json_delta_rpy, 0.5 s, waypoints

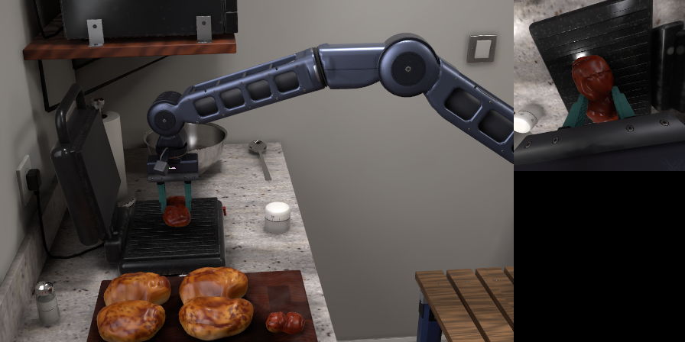R 359 831 105, 0 0 -100, 0 100 0, 43. Camera -1015 737 798, 91 -6 -41, -7 -100 -2

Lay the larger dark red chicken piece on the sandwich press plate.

{"arm": {"position": {"x": -0.6, "y": -0.4, "z": -21.5}, "grip": 0.38}}
